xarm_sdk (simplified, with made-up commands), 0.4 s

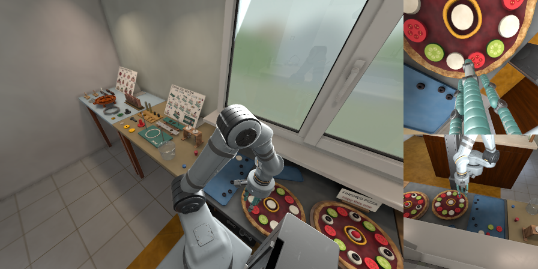R 37 -306 66, 0 0 -100, -99 16 0, 45. Base. Camera -5 103 760, 51 -59 -63, -76 -65 0
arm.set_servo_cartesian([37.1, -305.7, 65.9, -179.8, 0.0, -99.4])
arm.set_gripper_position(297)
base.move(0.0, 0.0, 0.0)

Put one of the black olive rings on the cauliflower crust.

arm.set_servo_cartesian([128.3, -293.9, 67.1, -179.8, 0.1, -110.0])
arm.set_gripper_position(207)
